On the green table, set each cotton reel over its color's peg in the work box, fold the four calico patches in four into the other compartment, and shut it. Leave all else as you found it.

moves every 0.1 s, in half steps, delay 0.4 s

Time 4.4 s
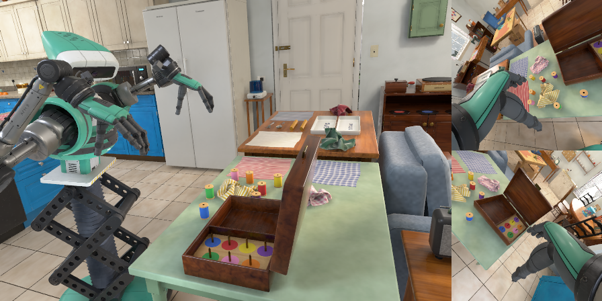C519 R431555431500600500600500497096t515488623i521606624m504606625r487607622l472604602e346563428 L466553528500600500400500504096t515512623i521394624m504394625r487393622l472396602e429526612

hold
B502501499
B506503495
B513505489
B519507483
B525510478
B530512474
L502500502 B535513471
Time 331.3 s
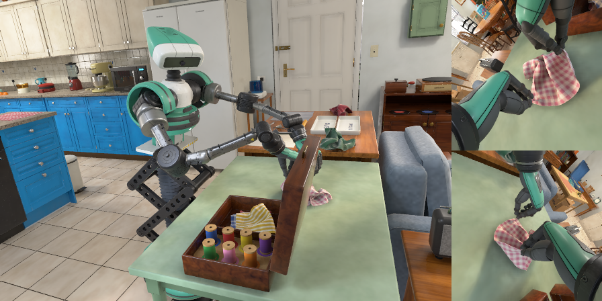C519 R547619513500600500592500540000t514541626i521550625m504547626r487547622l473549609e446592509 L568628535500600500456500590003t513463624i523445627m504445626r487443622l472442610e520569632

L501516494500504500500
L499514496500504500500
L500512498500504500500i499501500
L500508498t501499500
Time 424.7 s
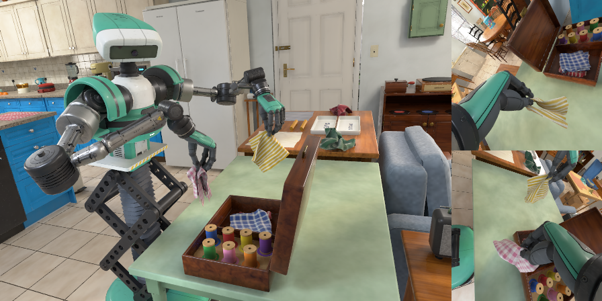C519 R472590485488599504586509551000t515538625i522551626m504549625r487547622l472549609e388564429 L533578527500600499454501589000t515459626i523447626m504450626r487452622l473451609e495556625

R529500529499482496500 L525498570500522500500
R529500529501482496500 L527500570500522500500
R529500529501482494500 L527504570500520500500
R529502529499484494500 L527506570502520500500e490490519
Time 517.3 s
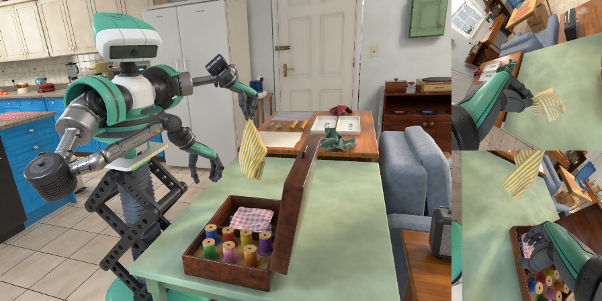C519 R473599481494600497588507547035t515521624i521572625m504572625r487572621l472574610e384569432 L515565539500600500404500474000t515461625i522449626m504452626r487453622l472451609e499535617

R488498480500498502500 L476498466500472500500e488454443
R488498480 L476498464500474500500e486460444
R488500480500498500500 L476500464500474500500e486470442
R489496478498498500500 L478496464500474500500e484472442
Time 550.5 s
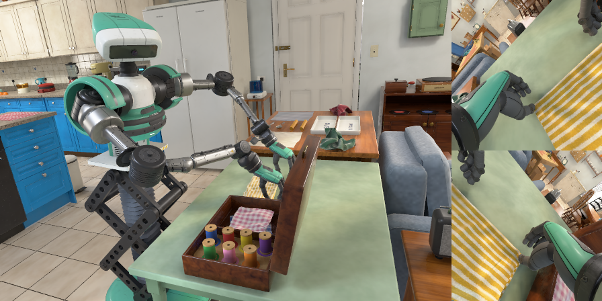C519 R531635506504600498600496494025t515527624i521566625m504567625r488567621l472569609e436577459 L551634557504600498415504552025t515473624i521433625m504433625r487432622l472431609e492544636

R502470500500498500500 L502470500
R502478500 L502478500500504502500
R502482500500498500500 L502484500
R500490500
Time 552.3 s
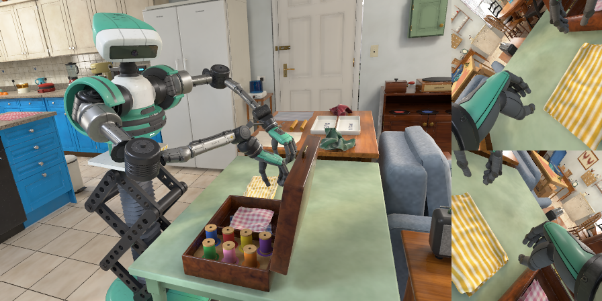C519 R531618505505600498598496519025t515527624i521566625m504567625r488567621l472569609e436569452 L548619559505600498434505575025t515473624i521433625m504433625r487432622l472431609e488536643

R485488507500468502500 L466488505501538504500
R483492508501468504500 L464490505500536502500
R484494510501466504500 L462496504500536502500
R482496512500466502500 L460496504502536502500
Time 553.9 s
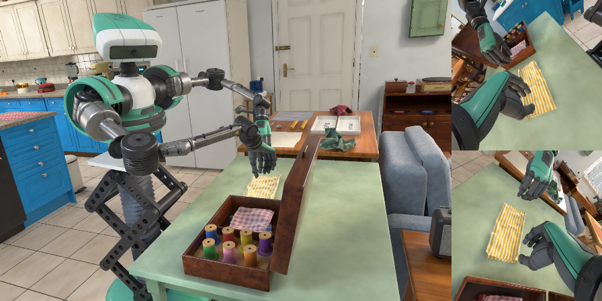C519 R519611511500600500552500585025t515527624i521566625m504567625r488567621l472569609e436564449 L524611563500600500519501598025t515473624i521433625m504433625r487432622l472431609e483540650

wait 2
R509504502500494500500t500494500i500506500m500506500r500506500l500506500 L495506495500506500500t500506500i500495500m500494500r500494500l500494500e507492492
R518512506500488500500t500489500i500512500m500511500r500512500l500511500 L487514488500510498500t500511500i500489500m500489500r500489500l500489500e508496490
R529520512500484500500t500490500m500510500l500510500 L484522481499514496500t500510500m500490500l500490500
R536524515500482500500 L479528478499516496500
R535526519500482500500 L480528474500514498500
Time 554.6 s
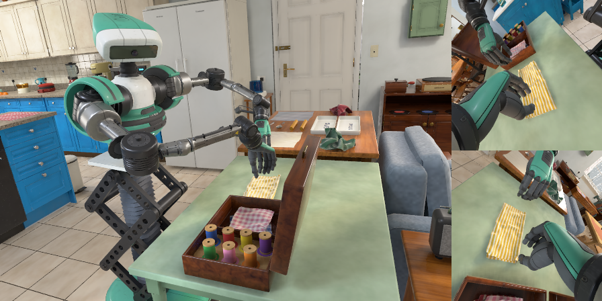C519 R519611511500600500552500585025t515527624i521566625m504567625r488567621l472569609e436564449 L524611563499600499519501598025t515473624i521433625m504433625r487432622l472431609e482540650

R530524526502486498500 L479526470500510498500
R524524534500492498500 L482522465
R518522537500496500500 L482520463
R517520539 L484520463
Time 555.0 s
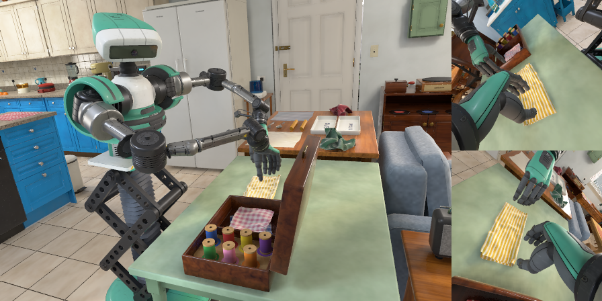C519 R525615513499600500543500590047t515516624i521578625m504578625r488579621l472580609e442565456 L521615560501600499528500596047t515484624i521422626m504422625r487422622l472420609e485540647

R517520541 L486520464
R517520541 L486520464
R515522542 L486520462e517500472
R513524540 L486522464
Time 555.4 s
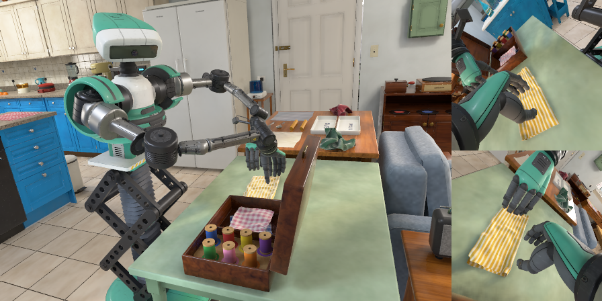C519 R530620520500600500537500593048t515516624i521578625m504578625r488579621l472581609e447566466 L517620553502600499533500595048t515484624i521422626m504422625r487422622l472419609e488542643

R511528534 L489526470
R507532523 L494532481
R502534512 L498532490
R499530504 L499528496
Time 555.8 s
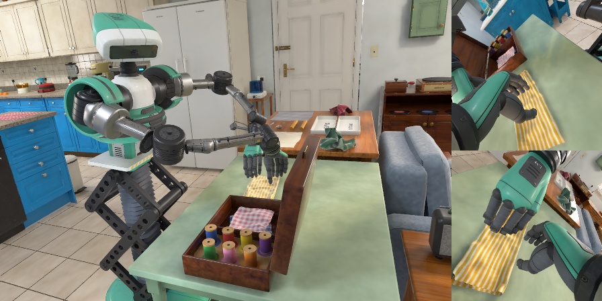C519 R534625528499600500536500593048t515516624i521578625m504578625r488579621l472581609e451567475 L514625545502600499533500595048t515484624i521422625m504422625r487422622l472419609e492543637

R498522502 L500518498
L500510500
hold
R500500500
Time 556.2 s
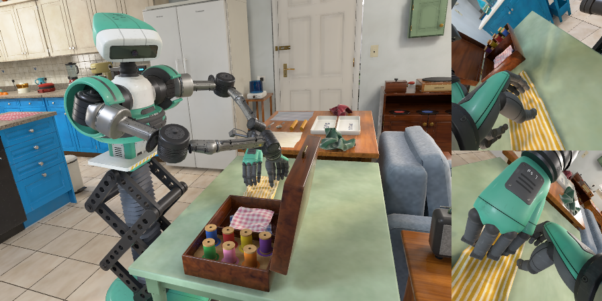C519 R535631534499600500536500593048t515516624i521578625m504578625r488579621l472581609e453569482 L513631541502600499533500595048t515484624i521422625m504422625r487422622l472419609e494546632

hold
hold
hold
hold
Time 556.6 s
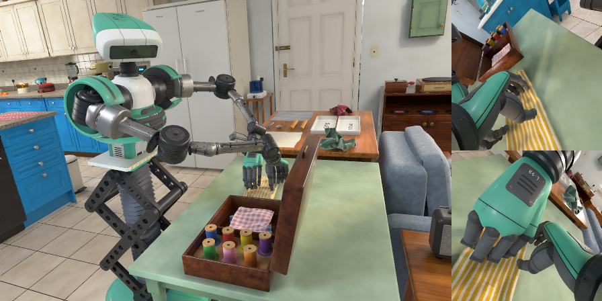C519 R535634534500600500537500593048t515516624i521578625m504578625r488579621l472581609e452570483 L513634540502600499533500595048t515484624i521422625m504422625r487422622l472419609e494547631

R498502500 L500502498
R498510500 L502510498
R498514500 L502514498
R498512500 L500512498
R500508500 L500506500
R500506498 L500506500
R500504500 L500506500
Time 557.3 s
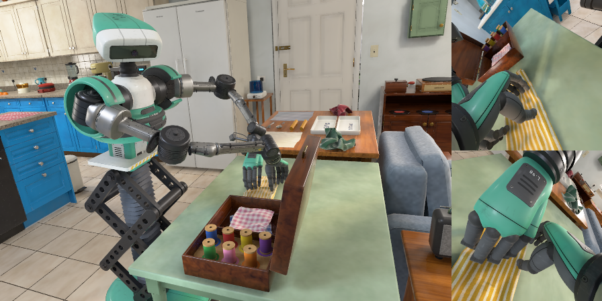C519 R535635534500600500537500593048t515516624i521578625m504578625r488579621l472581609e452570483 L513635540502600499533500595048t515484624i521422625m504422625r487422622l472419609e494548631

R500506500 L500506500
R500508500 L500508500
Ri500500501 Li500499500
L500506502
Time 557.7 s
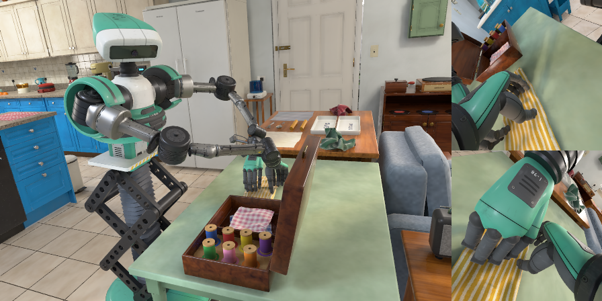C519 R535637534500600500537500593048t515516624i521578625m504578625r488579621l472581609e452571484 L513637540502600499533501595048t515484624i521422625m504422625r487422622l472419609e494549630

hold
Ri501501500
hold
hold
Rt501501500 Li500498500
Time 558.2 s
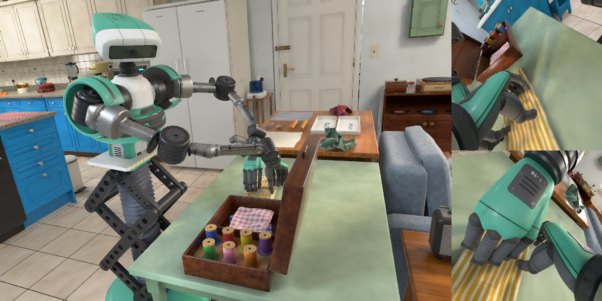C519 R535637534500600501537499593048t515515624i521577626m504578625r488579621l472581609e452571485 L513637540502600499533501595048t515485624i521422625m504422625r487422622l472419609e494549630

hold
Ri500501500
hold
Rt500505500i500496500m500495500r500495500l500495500 Lt500495500i500504500m500504500r500505500l500504500
R500508498500500500500
Rt500505500i500495500m500495500r500495500l500495500 Li500505500m500504500r500505500l500504500
Rt500505500i500495500m500495500r500495500l500495500 L500508500t500496500i500504500m500504500r500505500l500505500
Ri500495500m500495500l500495500 Lt500496500i500504500m500504500r500505500
Rt500505500i500496500m500495500r500495500l500495500 Lt500496500i500504500m500504500r500505500l500505500
Rt500505500i500495500m500495500r500496500l501495500 L500506502t500495500i500504500m500504500r500505500l500505500
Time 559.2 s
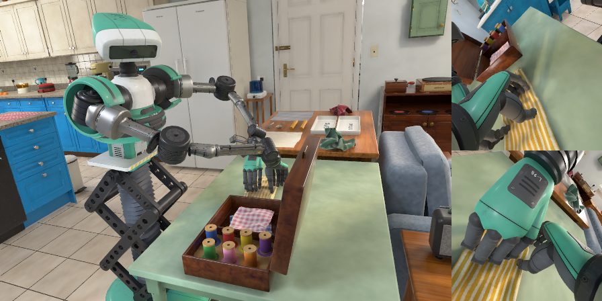C519 R535637534500600501537499593044t515517624i521576625m504575625r488575621l472577609e452571485 L513637540502600499533500595044t515483624i521424625m504425625r487425622l472422609e494549630

R500506498t500506500m500495500r500496500l501495500 Lt500495500i500504500m500504500r500505500l500505500
Rt500506500i500495500m500495500r500496500l500495500 Lt500495500i500504500m500504500r500505500l500505500
R500508500t500506500i500495500m500495500r500496500l500495500 L498508502t500494500i500504500m500504500r500505500l500506500
Rt500507500i500495500m500495500r500496500l500495500 Lt500494500i500504500m500504500r500505500l500506500
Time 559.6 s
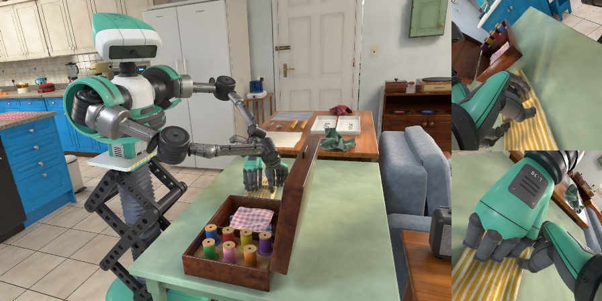C519 R535637534500600500537499593036t515519625i521571625m504569625r488570621l472571609e452571485 L513637540502600499532500595037t515480624i521428625m504430625r487431622l472428609e494549630

Rt501507500i500495500m500495500r500496500l500495500 Lt501494499i500504500m500504500r500505500l500506500
R500506498t501508499i500495500m500495500r500496500l500495500 L500506502t501494499i500504500m500504500r500505500l500506500
Rt501508499i500495500m500495500r500496500l500495500 Lt501494500i500505500m500504500r500505500l500506500
R500508500t500507500i500495500m500495500r500495500l500494500 L500508502m500504500r500506500l500506500
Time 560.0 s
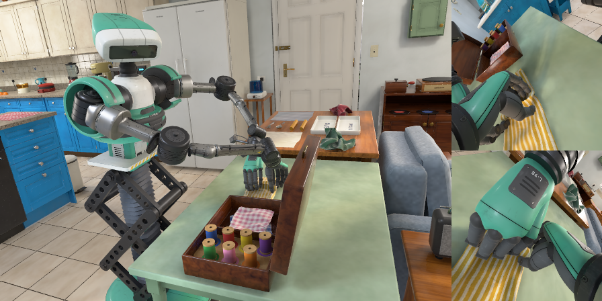C519 R535637534500600500537500593026t514523625i521565625m504562625r488565621l472564609e452571485 L513637540502600499533500595028t514476625i521432625m504435625r487438622l472435609e494549630

Rt500505500i500495500m500495500r500495500l500494500 Lt500496500i500505500m500504500r500506500l500506500
Rt500505500i500495500m500495500r500495500l500494500 Lt500495500i500505500m500504500r500506500l501506500
Rt500506500i500494500m500494500r500495500l500495500 Lt500495500i500505500m500505500r500505500l501505500
Rt500507500i500494500r500495500 Lt500495500i500505500m500505500
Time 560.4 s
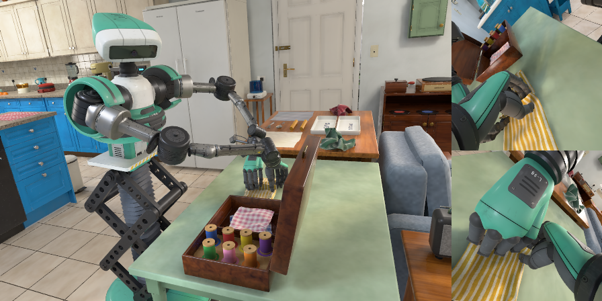C519 R535637534500600500537500593012t515531624i521559625m504556625r488560621l472558609e452571484 L513637539502600499533501595016t515469624i521437625m504440625r487444622l472443609e494549630

R500508498t500508499i500493498r500495500 Lt500494500i500505500m500505500
Rt501507498m501497499r500495500 Lt500494500i500505500m500505500
R500508498t501512496i499493498m501495498 Lt500493500i500506500m500505500
Rt502516495i499491497m501494497 L499508504t500495500i500507499m501505500
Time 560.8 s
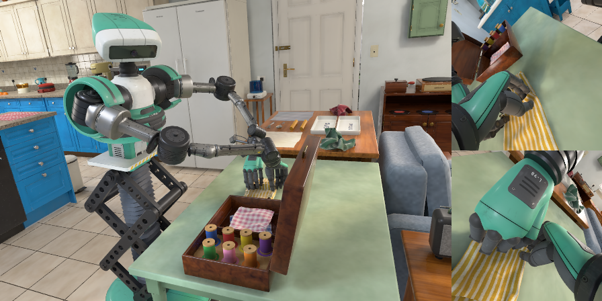C519 R535637534500600501537499593002t515535625i521554626m504550626r488553622l472550610e452571485 L513637540502600498533501595006t515465625i521442625m504445625r487451622l473450610e494549630

Lt501494498i500505499m501502499
Lt501488496i500506498m501504498
Lt501483495i499507498m500505498
Lt501481495i499508497m500506498
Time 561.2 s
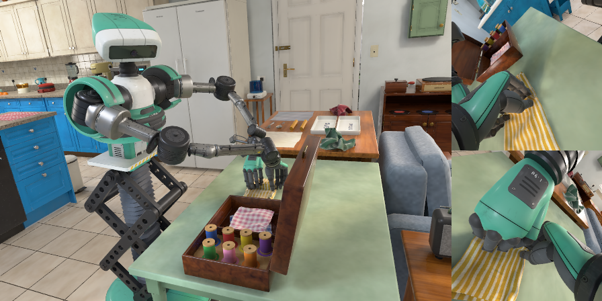C519 R535637534501600500537499593000t515536625i521551626m504549627r487547622l472549610e452571484 L513637539502600498533501595000t514463626i521447626m503449626r487453622l473451610e494549630

hold
Lt502482494
R500504498 L501506504t502482494
R500494498 L501496504
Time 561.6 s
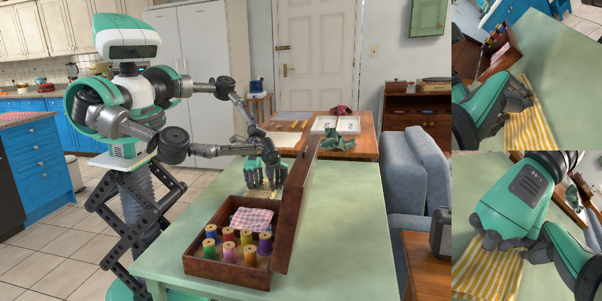C519 R535637534501600501537499593000t515536626i522550626m504549627r488547622l472549610e452571484 L513637539503600498533501595000t515463626i521448626m504450626r487453622l473451610e494549630

R500480498 L501482504i499508497
R500464498 L498466502500502500500
R500454498 L498456500
R500452498 L498452498502502500500
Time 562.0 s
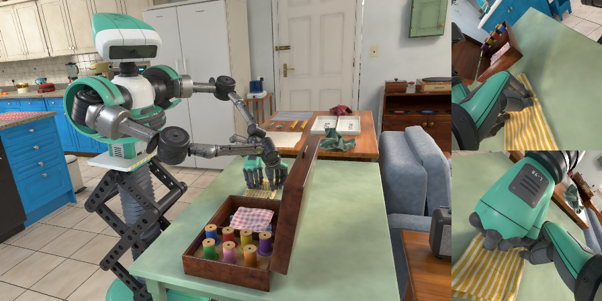C519 R535637534500600500537499593000t515536626i522550626m504550627r488547622l472549610e452571484 L513636540502600498533501595000t515462626i521449626m503450627r487453622l473451610e494549630

R500452500 L500452500
R500452498 L500454500e498476509
R500454498 L500456500500502502500e499476504
R500454498 L498454500
